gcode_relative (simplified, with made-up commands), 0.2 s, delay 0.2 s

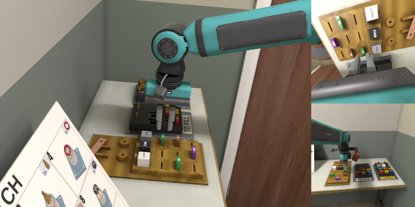R 454 -269 75, 0 -1 -100, 95 -31 0, 18. Camera 710 424 521, -27 -84 -46, -96 27 7

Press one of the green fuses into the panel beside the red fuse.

G91 G1 X0.5 Y-0.2 Z-3.5
